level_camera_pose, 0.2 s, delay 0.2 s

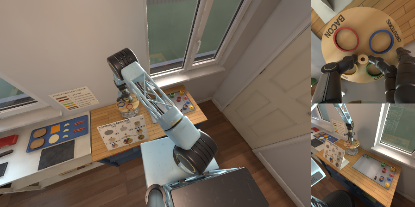R -308 955 681, 1 100 0, -95 1 31, 25, tips 0 -26 176, 30 100 175, 0 23 178, -30 96 176. Base. Camera 1169, 0 83 56, 100 0 0
R423739420501600500405501531025t500500500i500500500m500500500r500500500 B500500500

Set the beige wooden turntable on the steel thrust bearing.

R419747420501600501408500540011t500518493m500472488
